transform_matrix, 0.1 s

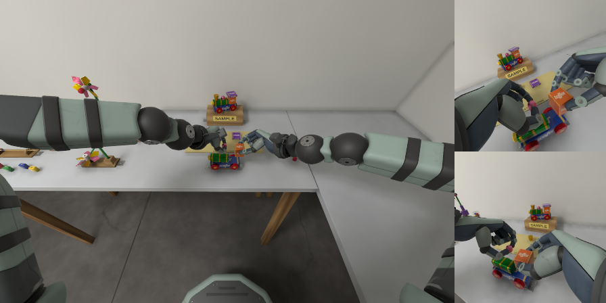R 500 -46 98, -2 82 -57, 100 3 1, 13, tips 13 22 104, 13 57 105, 6 38 53, -8 37 46. L 517 5 84, 1 -54 -84, -100 -2 0, 5, tips 15 -26 90, 15 -50 92, 5 -38 53, -8 -36 48. Base. Head 0 47. Camera 134 0 473, 68 0 -73, 0 -100 0
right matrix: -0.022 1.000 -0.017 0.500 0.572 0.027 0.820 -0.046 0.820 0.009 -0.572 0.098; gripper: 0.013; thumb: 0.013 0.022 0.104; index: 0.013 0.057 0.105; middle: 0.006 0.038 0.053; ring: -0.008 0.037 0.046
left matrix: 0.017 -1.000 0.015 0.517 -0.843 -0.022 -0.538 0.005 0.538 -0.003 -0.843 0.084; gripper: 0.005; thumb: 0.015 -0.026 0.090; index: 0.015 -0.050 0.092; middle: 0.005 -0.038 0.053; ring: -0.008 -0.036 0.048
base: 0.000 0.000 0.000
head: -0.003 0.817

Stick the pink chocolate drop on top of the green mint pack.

right matrix: -0.023 1.000 -0.016 0.500 0.571 0.026 0.820 -0.038 0.820 0.009 -0.572 0.094; gripper: 0.000; thumb: 0.014 0.037 0.100; index: 0.015 0.041 0.100; ring: -0.008 0.036 0.047
left matrix: 0.016 -1.000 0.011 0.504 -0.844 -0.020 -0.536 0.023 0.536 0.000 -0.844 0.085; gripper: 0.000; thumb: 0.015 -0.030 0.089; index: 0.016 -0.045 0.090; ring: -0.008 -0.035 0.048
